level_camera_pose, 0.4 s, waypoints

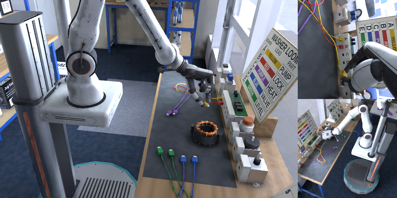R 279 599 969, 34 82 -46, 83 -3 56, 4, tips 22 49 176, 22 83 178, 9 64 89, -15 61 80, -31 59 72. Base. Camera 1555, 1 52 85, 100 -3 0
R570650492534582454583497556004t500500500i500500500m500500500r500500500l500500500 B500500500

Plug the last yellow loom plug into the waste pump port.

R572648488543580459574495567000t503526491i505475490l501500500
